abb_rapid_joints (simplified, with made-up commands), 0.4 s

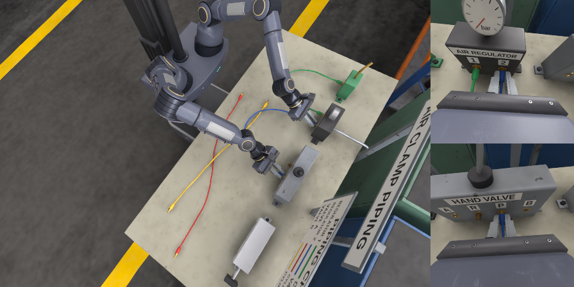R joints 18 49 18 76 93 -17 56, 733 -280 58, 77 -1 -64, -1 -100 1, 12. L joints -13 65 17 66 85 -38 80, 736 -3 58, 77 0 -64, 0 -100 0, 12. Torso joints 473. Base. Camera 713 -547 1062, -26 21 -94, 81 57 -10
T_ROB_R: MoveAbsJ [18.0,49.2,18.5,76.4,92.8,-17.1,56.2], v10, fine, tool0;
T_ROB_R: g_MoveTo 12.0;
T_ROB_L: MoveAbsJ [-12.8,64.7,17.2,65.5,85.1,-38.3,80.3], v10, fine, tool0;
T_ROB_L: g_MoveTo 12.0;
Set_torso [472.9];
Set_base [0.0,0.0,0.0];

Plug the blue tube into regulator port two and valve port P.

T_ROB_R: MoveAbsJ [18.0,51.6,19.5,72.5,94.2,-16.9,53.4], v40, fine, tool0;
T_ROB_R: g_MoveTo 0.4;
T_ROB_L: MoveAbsJ [-12.4,66.5,17.2,61.8,84.8,-37.0,78.8], v40, fine, tool0;
T_ROB_L: g_MoveTo 0.0;
